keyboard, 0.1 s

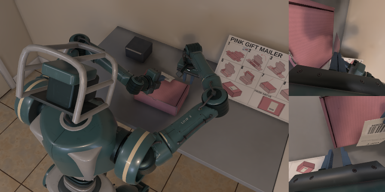R 211 982 843, 4 100 7, -89 0 46, 25. L 82 954 832, 59 50 63, 34 -86 37, 0. Base. Camera 1964, 0 80 60, 100 0 0

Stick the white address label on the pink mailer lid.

R> a15 w4 L> a3 f9 s8
